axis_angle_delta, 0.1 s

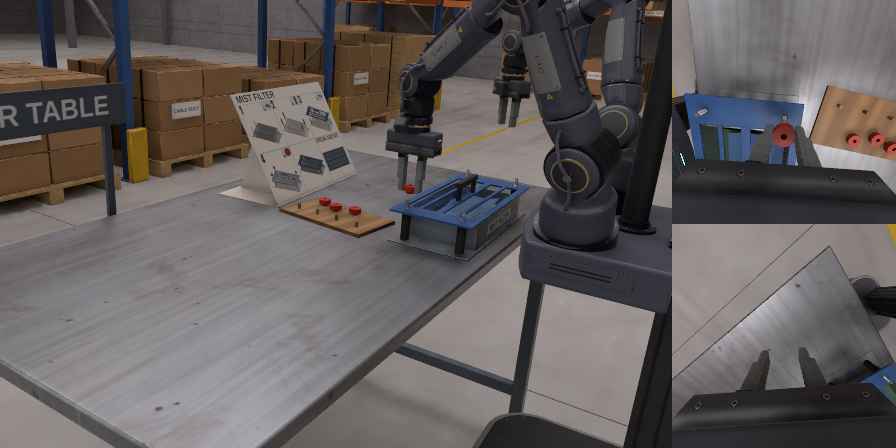R 390 -414 192, 0 0 -100, -82 57 0, 39. L 403 194 126, 0 0 -100, 100 0 0, 28. Base. Camera -144 1409 491, 49 -81 -33, -85 -53 5

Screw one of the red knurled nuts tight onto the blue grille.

right position: 0.0 0.0 0.0
left position: 0.1 0.6 -0.7; rotation: -0.08 -1.00 0.00 0.4; gripper: 0.1
base: 0.0 0.0 0.0
